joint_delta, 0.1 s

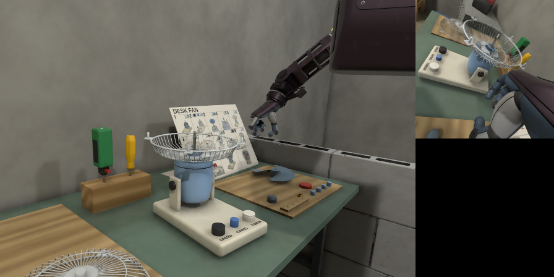R joints 16 97 -58 100 145 -36 -80, 313 -391 204, -12 10 -99, 70 71 -1, 19, tips 14 17 91, 14 61 92, 5 36 63, -8 34 55, -18 33 50. Torso joints 786. Base. Camera 92 446 363, 43 -88 -20, -89 -45 4

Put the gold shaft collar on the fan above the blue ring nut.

R492463428408587451325499t500501500i500500499m499500500r500500500l500500500 B500500500
